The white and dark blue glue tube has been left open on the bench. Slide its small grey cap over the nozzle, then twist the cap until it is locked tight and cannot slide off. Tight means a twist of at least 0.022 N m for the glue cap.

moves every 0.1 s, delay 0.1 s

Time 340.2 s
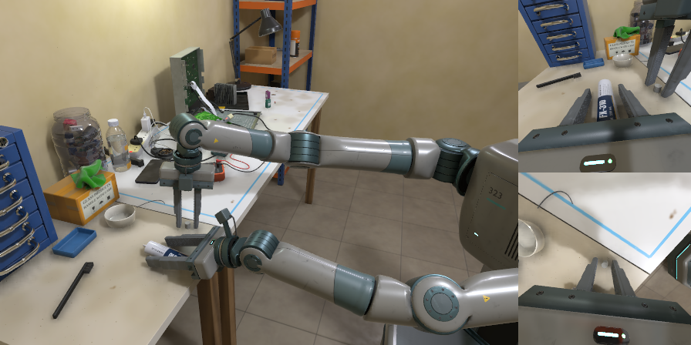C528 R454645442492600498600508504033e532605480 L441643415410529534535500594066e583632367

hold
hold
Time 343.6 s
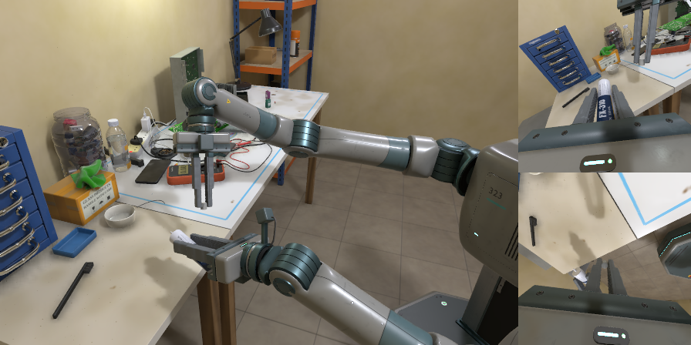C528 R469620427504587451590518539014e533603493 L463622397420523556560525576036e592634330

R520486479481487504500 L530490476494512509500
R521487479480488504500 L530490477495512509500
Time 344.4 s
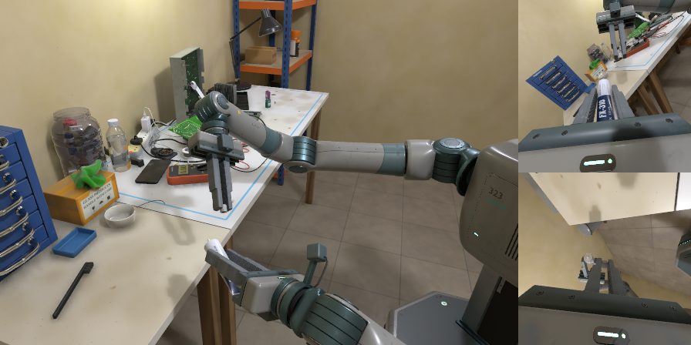C528 R482612412515557420574548548014e534620501 L483616381434516573570548552036e603641314

R522491473480492507500 L529493480496511511500
R523492470479492508500 L529493481496511511500
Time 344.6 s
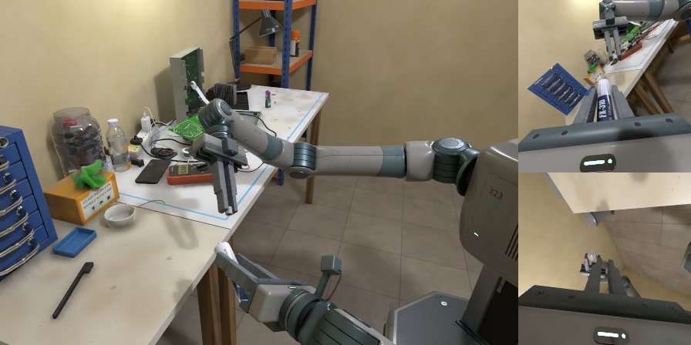C528 R486610408517548414570556545014e535626501 L488615377438514577571553546036e605643311

R523493468479493508500 L529493482497511511500
R522495465481494507500 L526493486497510510500
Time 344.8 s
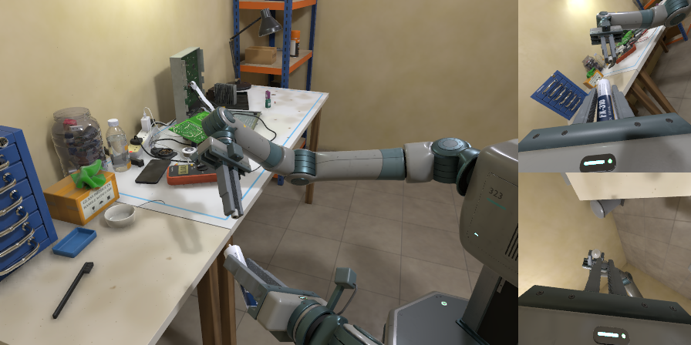C528 R489609403519539410565564541014e535632500 L493614374442512581570559541036e607644309

R520497465484496506500 L522494490498508509500
R516499468489497504500 L516494497498506507500
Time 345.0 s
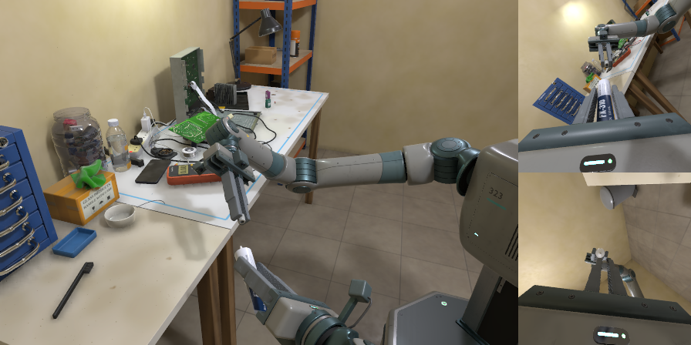C528 R493608397521529407560572536014e536638498 L497613371447510584568564535036e608646308

R511500474 L510495503499505505500
R507500484497500501500 L506496505
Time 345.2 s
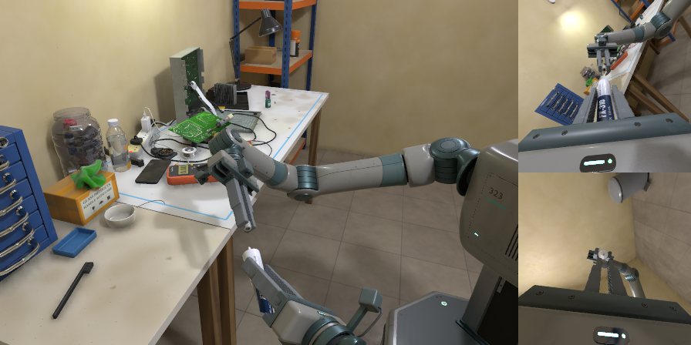C528 R496608391522522405557576531014e537643496 L500612370450509586566568532036e609646307

R504500492 L503497503
hold
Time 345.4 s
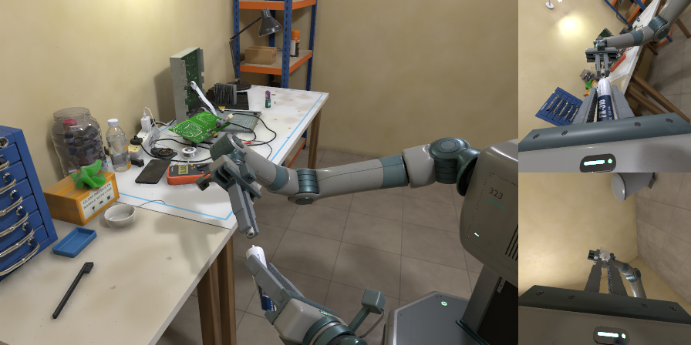C528 R497609388523520405557577530014e537644493 L501612371452509587566569530036e609646308

hold
hold
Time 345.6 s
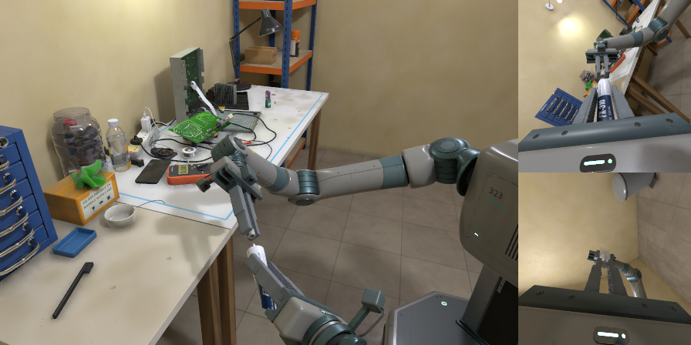C528 R497609387522519404557577529014e537645493 L502612371452509587566569530036e609646308

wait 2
L500499500
R500498500
L500499500
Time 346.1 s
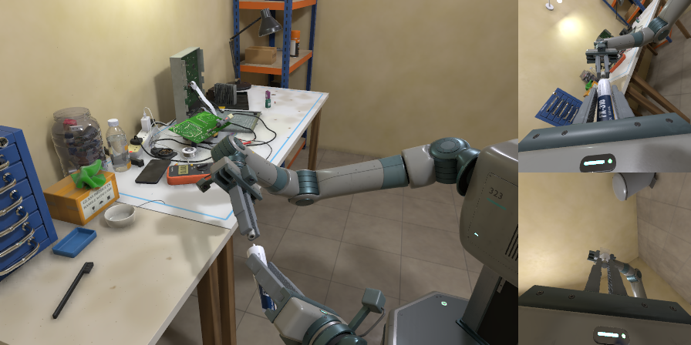C528 R497609387522519404557577529014e537645493 L501612371452509587566569530036e609646308

hold
hold
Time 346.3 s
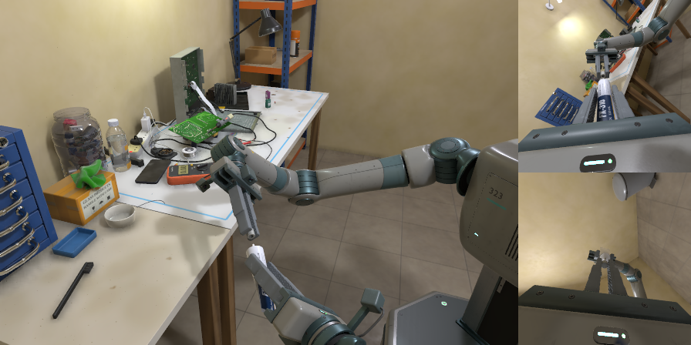C528 R497609387522519404557577529014e537645493 L501612371452509587566569530036e609646308

R503500497
R504501494501499501500
R504502492
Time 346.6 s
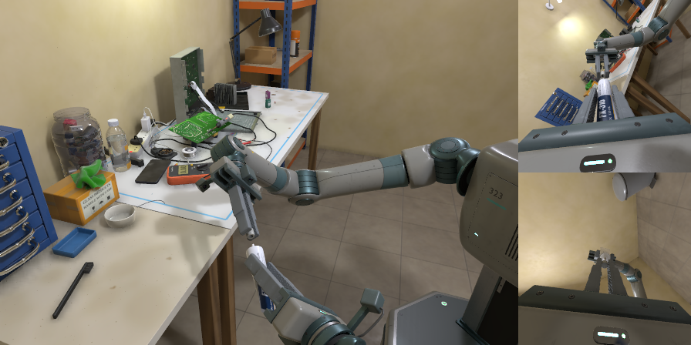C528 R497609387522519404557577529014e537645493 L501612371452509587566569530036e609646308

R504502491
R503501492500500500500
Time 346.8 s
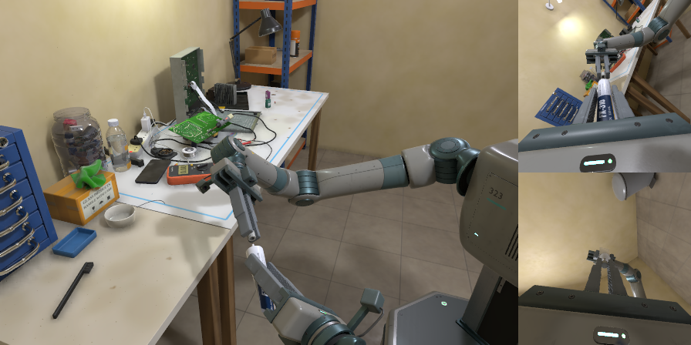C528 R498609386523520405556577530014e537644492 L501612371452509587566569530036e609646308

R503501492
R503501493
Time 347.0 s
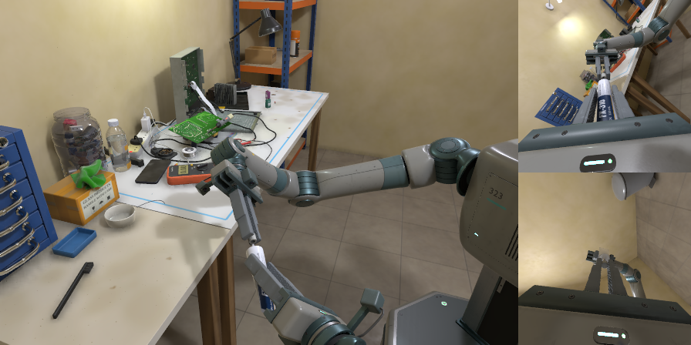C528 R498610384523520405556577530014e537645491 L501612371452509587566569530036e609646308

R503501493
R503500494
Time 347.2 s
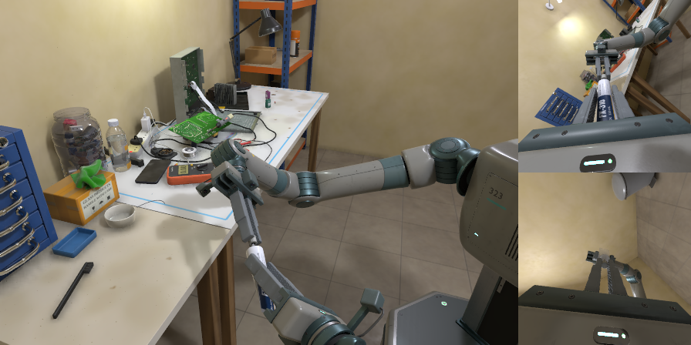C528 R498610383523520405556577530014e537645491 L501612371452509587566569530036e609646308

R502499495
R502499496
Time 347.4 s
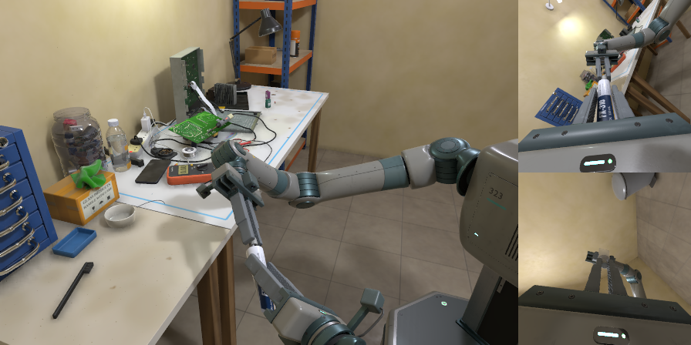C528 R499610382523520405556577530014e537645490 L501612371452509587566569530036e609646308

hold
R501499499500500500505
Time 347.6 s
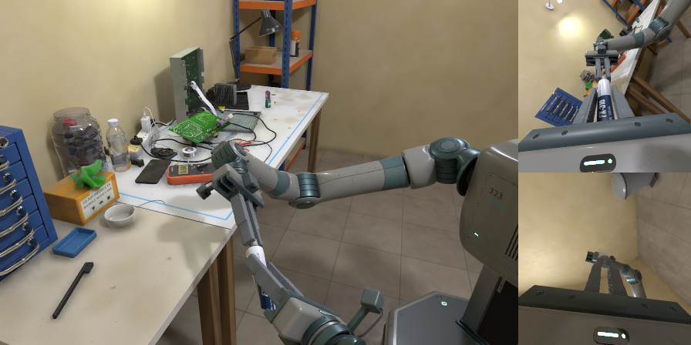C528 R499610381523520405556577530014e537645490 L501612371452509587566569530035e609646308

hold
hold
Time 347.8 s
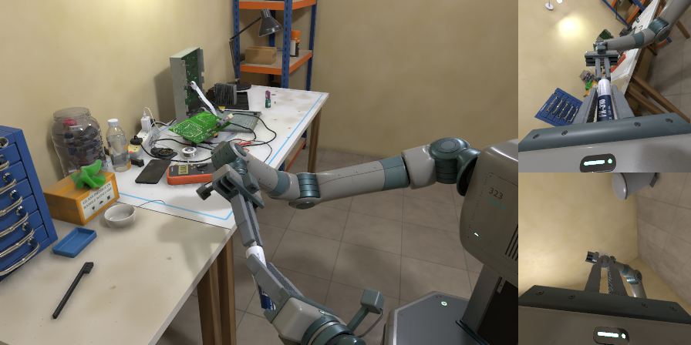C528 R499610381523520405556577530014e537645489 L501612371452509587566569529036e609646308

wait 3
R502499499
R502500497
hold
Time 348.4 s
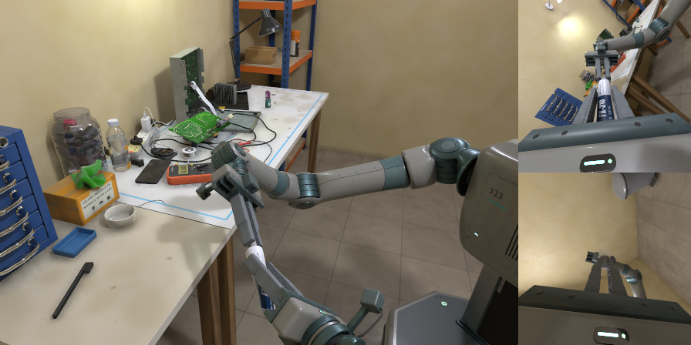C528 R499610381523520405556577530014e537645489 L501612371452509587566569529036e609646308

hold
hold
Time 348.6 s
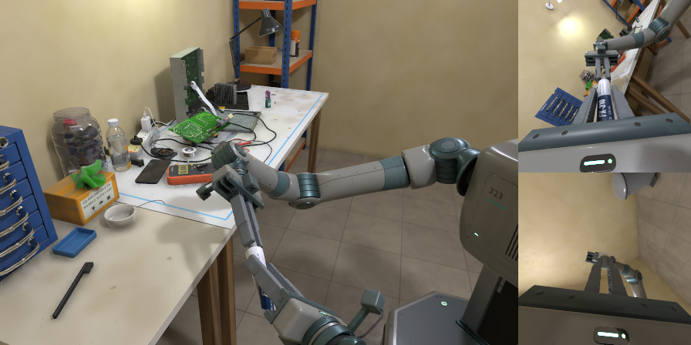C528 R499610381523520405556577530014e537645489 L501612371452509587566569529036e609646308

hold
R502499499503503488500
R502499498507506474500
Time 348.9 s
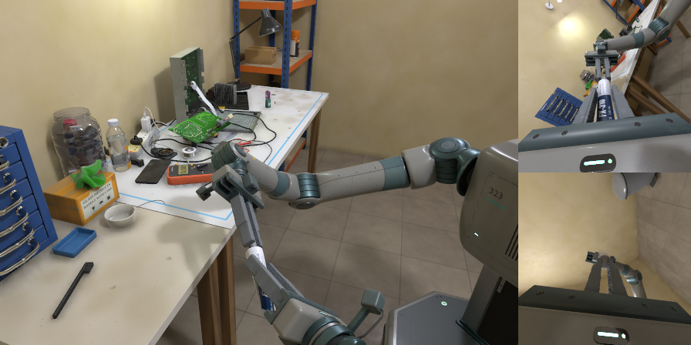C528 R499610381523520405557577530014e537645489 L501612371452509587566569529036e609646308

R502499498511509457500
R502499498513511446500
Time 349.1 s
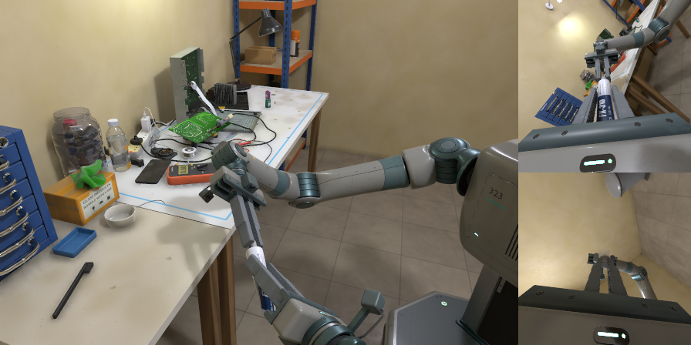C528 R499610380523520405570565530014e537645490 L501612371452509587566569529036e609646308

R501500498514513440500
R501500498515514437500
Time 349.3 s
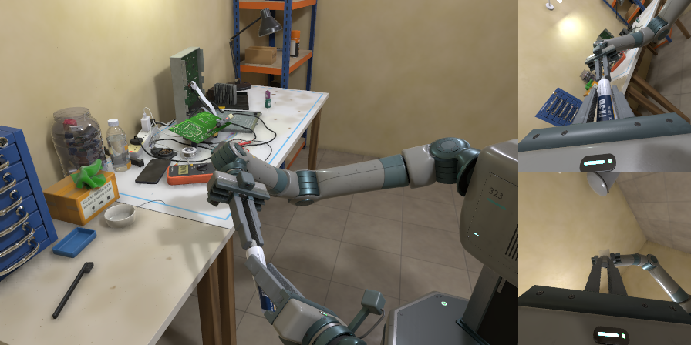C528 R499610380523520405589536529014e537643491 L501612371452509587566569530036e609646308

R501500499515514437500
R502500498515513437500
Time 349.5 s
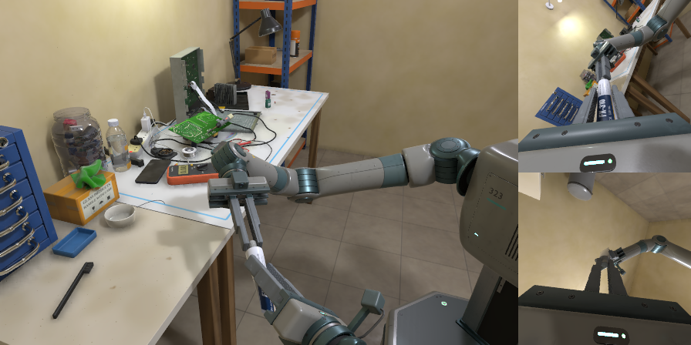C528 R499610380523520405597498523014e537642493 L501612371452509587566569530036e609646308

R501500499515513437500
R501500498515513437500
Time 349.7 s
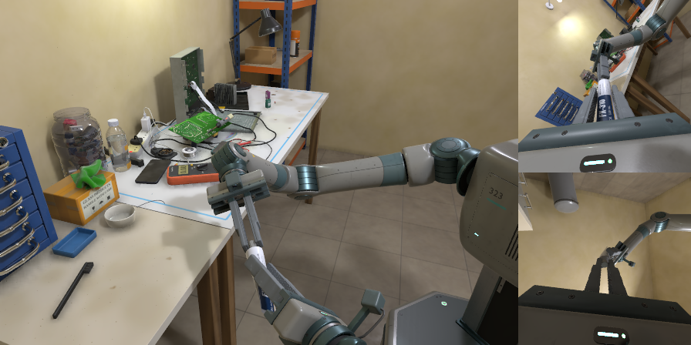C528 R499610380523520405591461514014e536640495 L501612371452509587566569530036e609646308

R501500499516513437500
R502500499516513437500
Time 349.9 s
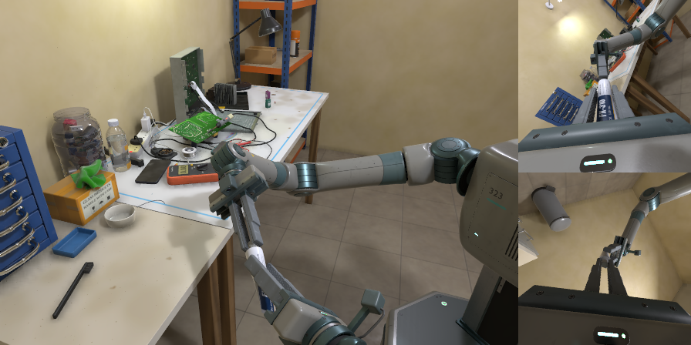C528 R499611380523520405571430503014e536639496 L501612371451509587566569530036e609646308

R502500499516514437500
R502500498515514437500
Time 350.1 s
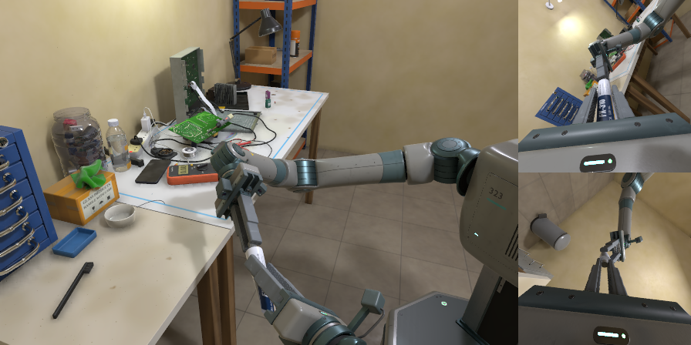C528 R499611380523520405540409490014e536636498 L501612371452509587566569530036e609646308

R501500498515514437500
R502500499515513436500
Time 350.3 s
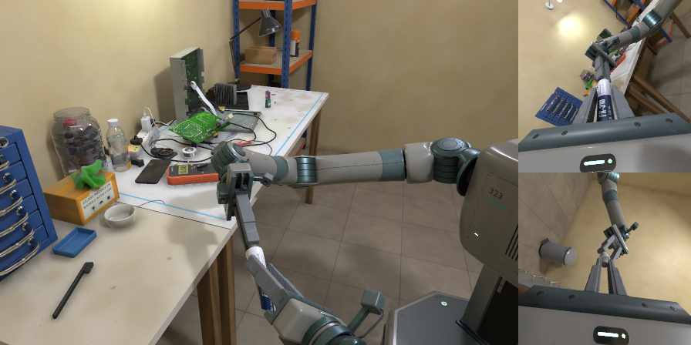C528 R499611380523520405503402480014e536634500 L501612371452509587566569530036e609646308

R502500499516513436500
R502500499516513437500
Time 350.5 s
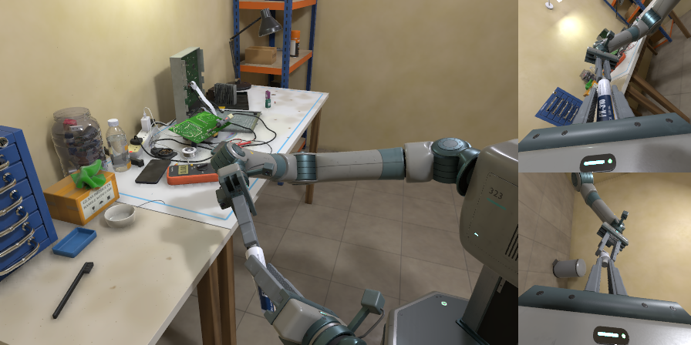C528 R499611380523520405465410473014e536632501 L501612371452509587566569530036e609646308

R502500499516513437500
R502500499516513437500e499489502
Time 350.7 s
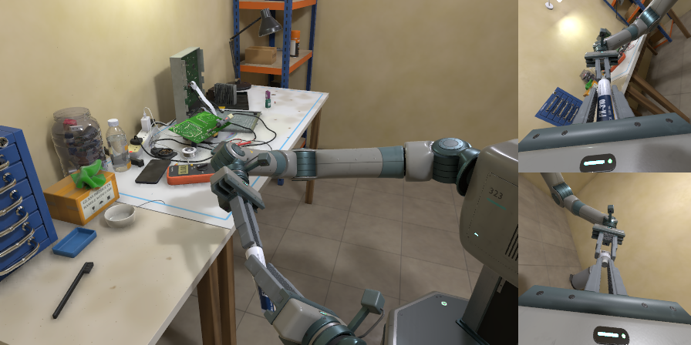C528 R499611380523520405433432470014e536629503 L501612371452509587566569530036e609646308

R502500499516513437500
R502500498515513437500
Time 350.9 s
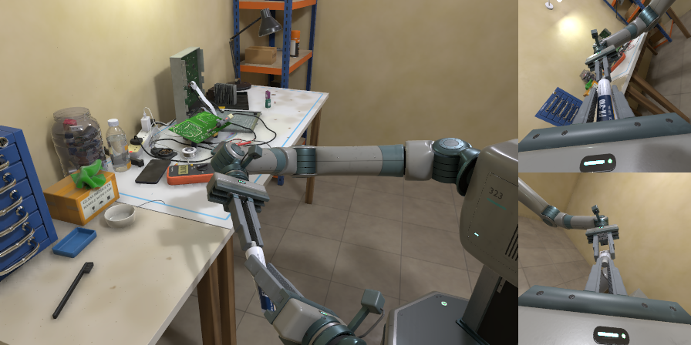C528 R499611380523520405411465471014e536627504 L501612371452509587566569530036e609646308

R503500498515513437500
R503500499515513437500
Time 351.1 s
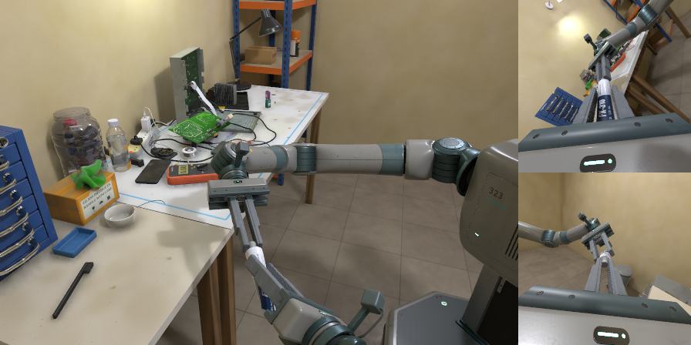C528 R499611380523520405403502477014e536625505 L501612371452509587566569530036e609646308

R503499499516513437500
R503499499515512439500e500475505
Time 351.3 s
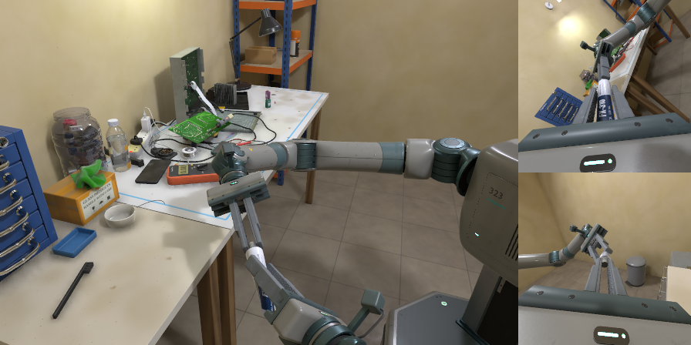C528 R499611380523519405409540486014e536622507 L501612371452509587566569529036e609646308

R503499498513510449500e499471503
R503499498510508460500e501461504 Le498501503
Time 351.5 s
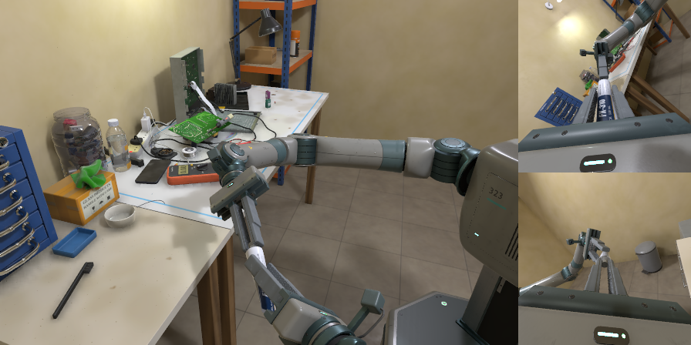C528 R499611380523520405428570497015e536618508 L501612371452509587566569529036e609646308

R503499498508506468505e503452503
R502498499507506471500e504445500
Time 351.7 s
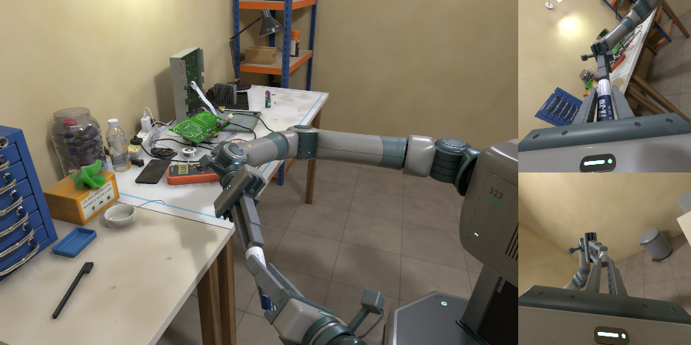C528 R499611380523520405446584504015e536613510 L501612371452509587566569529036e609646308

R502499499508506472500e505441494
R501499499508506470500e507439488
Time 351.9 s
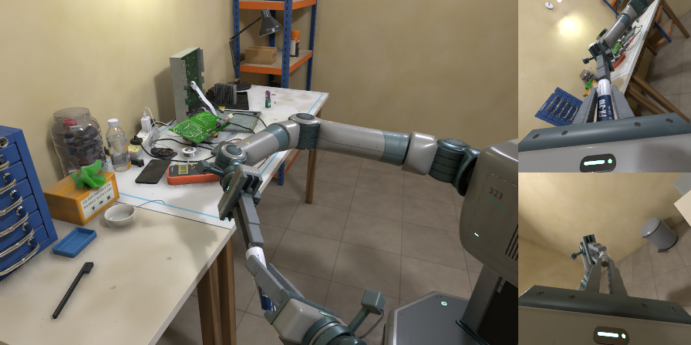C528 R499611380523519405461592509015e537604511 L501612371452509587566569529036e609646308

R501498499508506471500e508440482
R499497502506505480500
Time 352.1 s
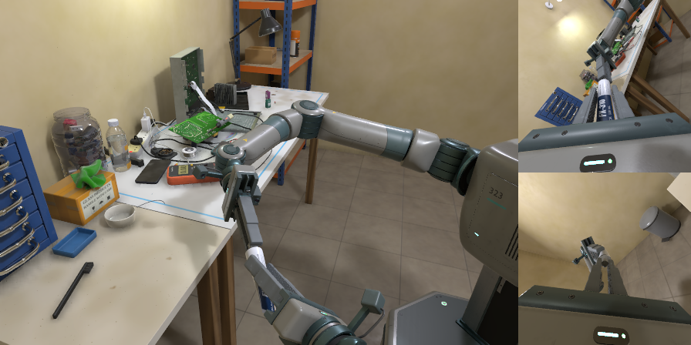C528 R500611380524519405479597514015e538593510 L501612371452509587566569529036e609646308

R498497505e504476492
hold
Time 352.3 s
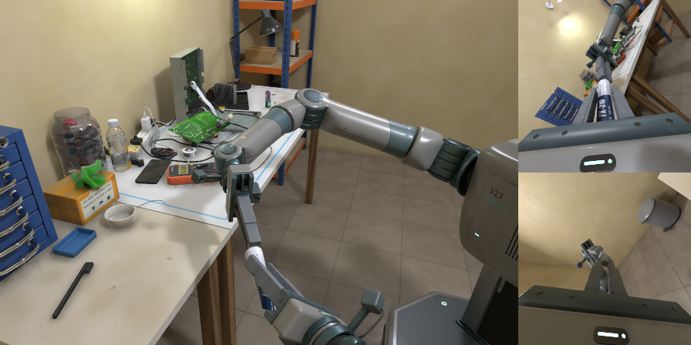C528 R499611380524520405491598518014e540585508 L501612371452509587566569530036e609646308

R499498503
hold
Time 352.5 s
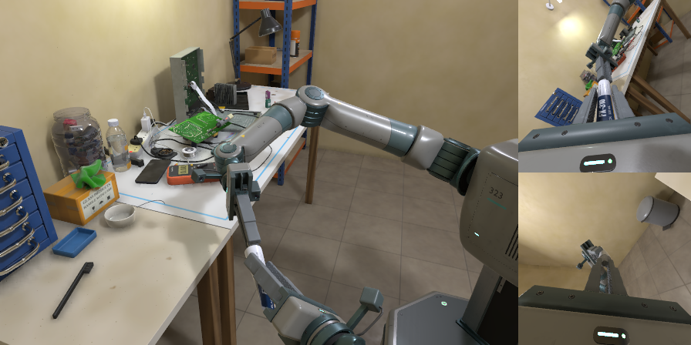C528 R499611381523520405492598519014e540582507 L501612372452508587566569530036e608646308

hold
R500498501500501501531 L502499498
hold
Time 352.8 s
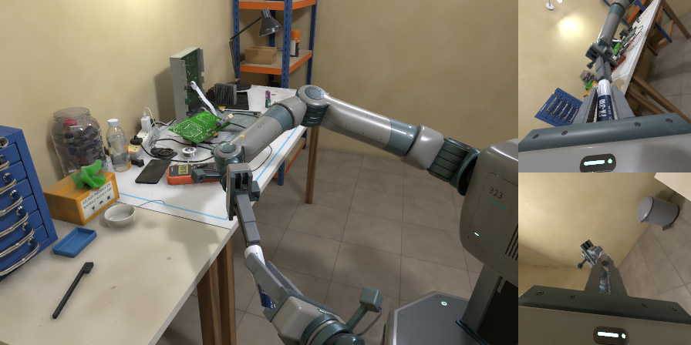C528 R499611381523520405492598519014e540582507 L501612372452508587566569530036e608646308

hold
hold
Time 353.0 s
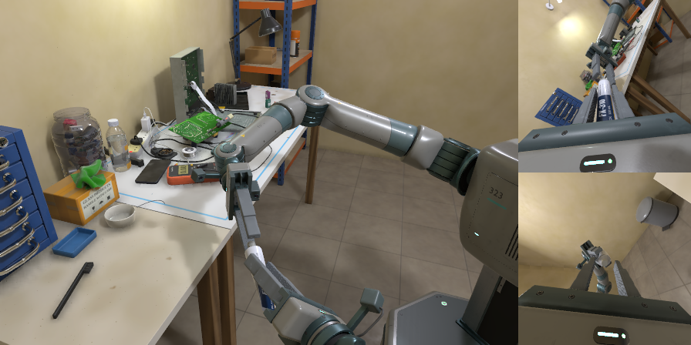C528 R499611381523520405492598519045e540582508 L501612371452508587566569530036e609646308

R501497502 L500499499500499499500
R499496510 L496501498501497497500
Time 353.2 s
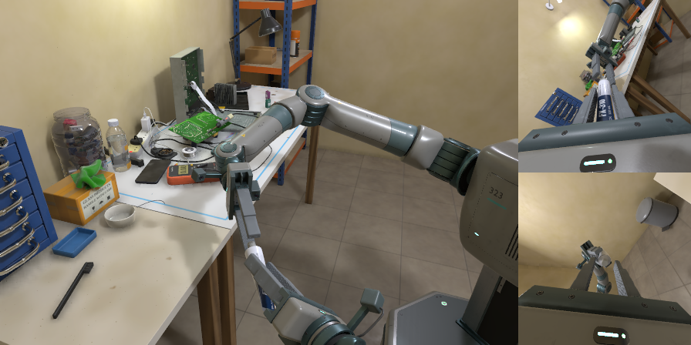C528 R499611381522520405492598519045e540582508 L501612371452509587566569530036e609646308

R498493521 L490503498502494495500
R496489534e507494516 L480504505503491491500
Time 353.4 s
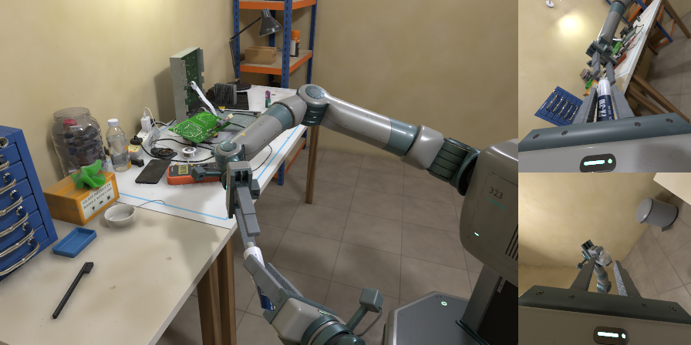C528 R498610383522520405492598519045e541582509 L500612371450509586567568531036e609646308

R497485544e511491523 L471505514504488488500
R499482549500499500500e514488525 L466505522505486486500
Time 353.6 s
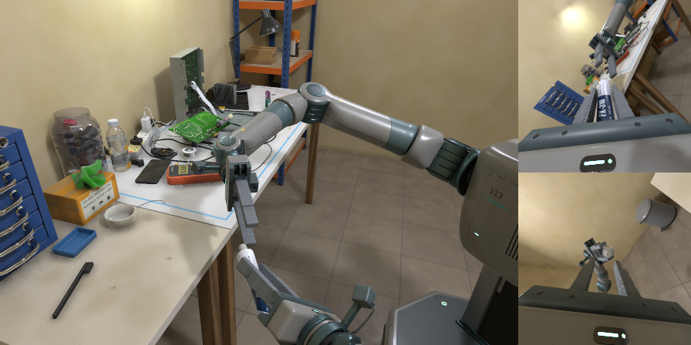C528 R498609389522520405492598519045e542581512 L496613372446510584568563536036e608646308

R503480549e515487526 L464506526506485486500
R506480543e515487523 L463507529507484487500
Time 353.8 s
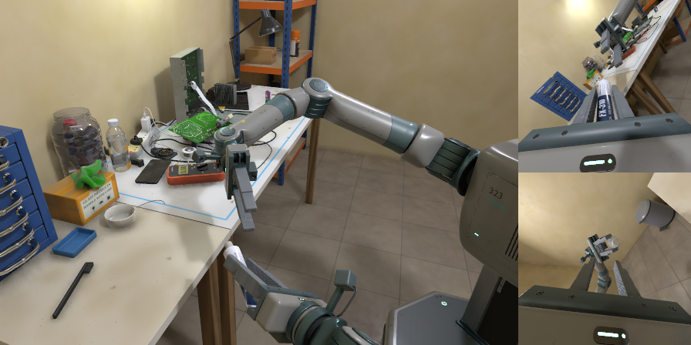C528 R497606398523520405492598519045e544579517 L490615376441513580570556543036e606644310

R508482536e515487520 L462507529507484487500
R508485527e512489514 L462508531507484487500
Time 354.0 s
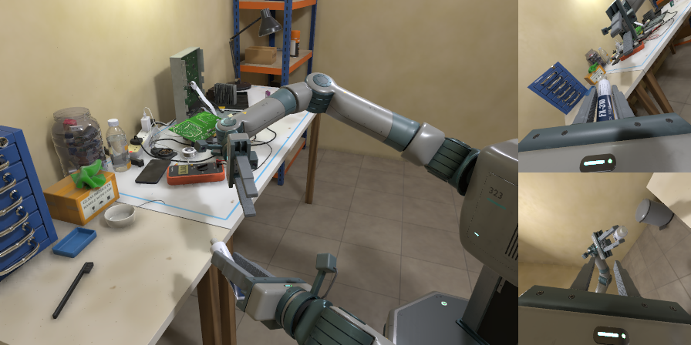C528 R498602405523520405492598519045e547576522 L483616381435515574570549552036e604642313

R506488520e509491509 L462508531508484488500
R504492511 L463509532508483488500
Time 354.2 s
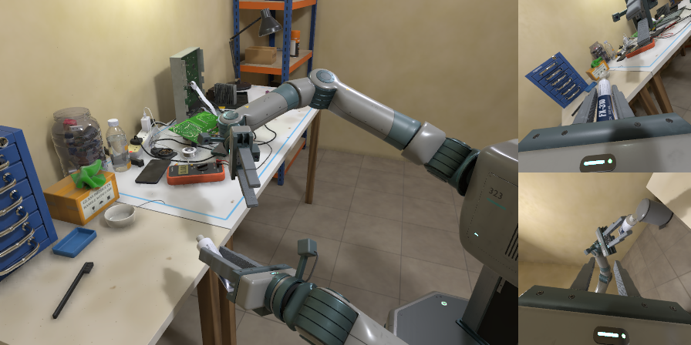C528 R499600410523520405492598519045e550574525 L477618386430517569569541560036e600640317

L463510532509483489500
L462511532509483490500
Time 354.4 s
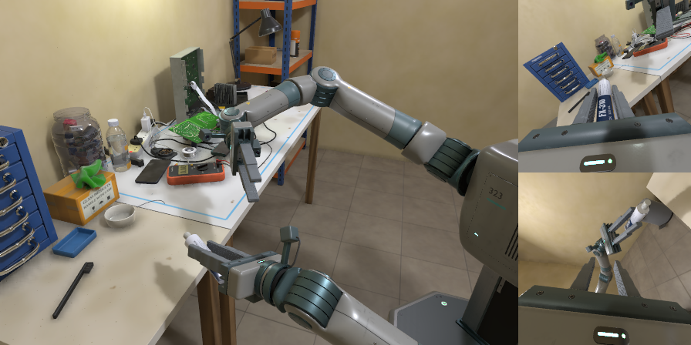C528 R499599412523520405492598519045e552573527 L470619391424519563565533569036e597638321

L462514533510483490500
L462516533510483491500
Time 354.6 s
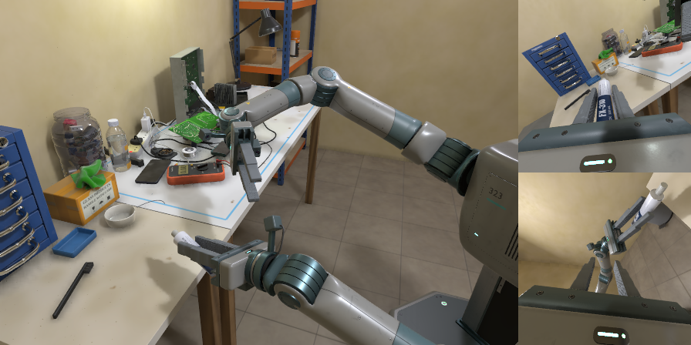C528 R499599412523520405492598519045e552573527 L463622397420520556560525576036e593635327

L463520534510483491500
L463524533510483492500
